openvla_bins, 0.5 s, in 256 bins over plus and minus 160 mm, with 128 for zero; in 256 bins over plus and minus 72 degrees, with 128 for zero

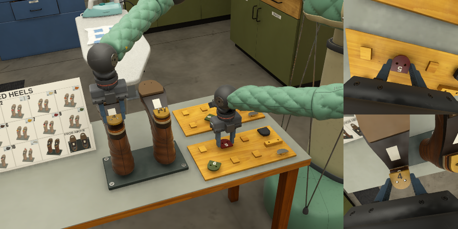R -188 7 1100, 6 82 57, 96 -20 18, 49. L 210 107 1329, 7 82 57, 95 -22 20, 46. Base. Camera 886, -7 -82 -57

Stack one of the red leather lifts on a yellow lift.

129 136 134 128 128 128 139 128 128 128 128 128 128 83 128 128 128
